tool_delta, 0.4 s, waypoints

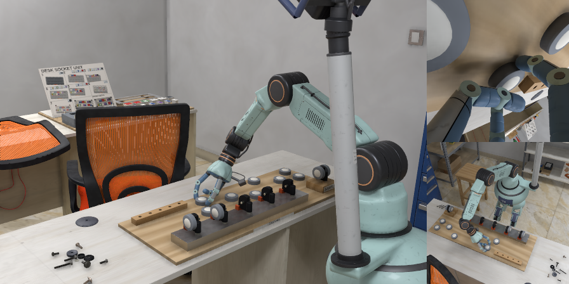R -15 729 1618, -45 80 -40, -59 -60 -53, 46, tips 0 24 114, 31 16 149, -30 15 150. Base. Camera 748, 0 30 95, 100 -2 0

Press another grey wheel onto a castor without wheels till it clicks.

R502505493502500500484t500500500i484493496m515493496 B500500500
